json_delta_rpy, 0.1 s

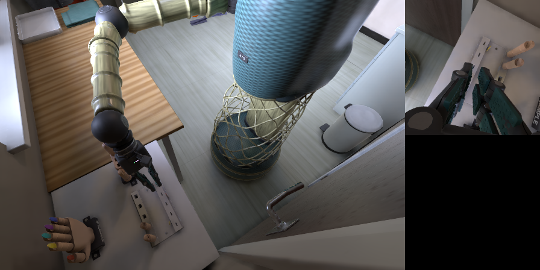R 721 214 148, -7 45 -89, 99 15 0, 13. Base. Camera 672 472 759, -26 -45 -86, -85 53 -2

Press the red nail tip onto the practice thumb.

{"arm": {"position": {"x": -4.1, "y": 10.0, "z": -15.3}, "rotation": {"roll": 0.0, "pitch": 0.0, "yaw": 0.7}}}
